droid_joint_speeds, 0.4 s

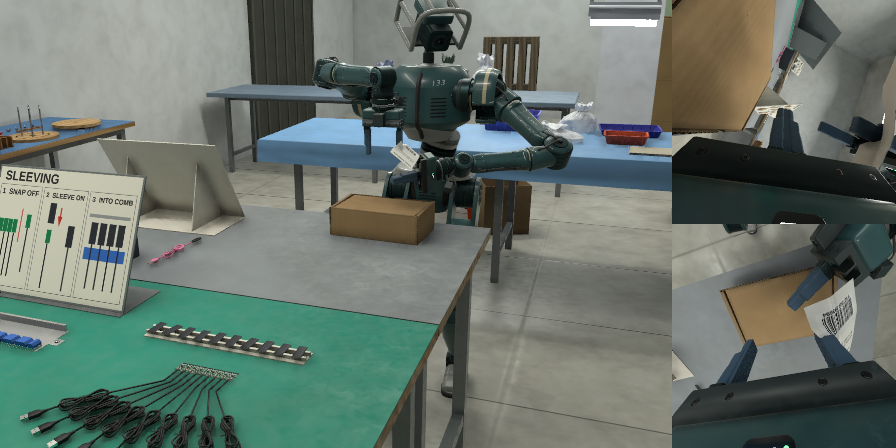R joints 108 5 -100 65 -70 91 -122, 520 7 1043, -1 1 -100, 0 100 1, 80. L joints 46 50 -69 115 -165 9 146, 491 36 954, 58 -80 -15, 24 0 97, 0. Torso joints 373. Base. Camera 2322 628 1436, -87 -38 -31, -39 92 -2

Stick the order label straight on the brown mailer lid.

[0.00, 0.00, 0.00, 0.00, 0.00, 0.00, 0.00, 0.27, 0.01, -0.01, 0.00, -0.01, 0.00, 0.00, 0.00, 1.00, 0.000, 0.000, 0.000, 0.000]
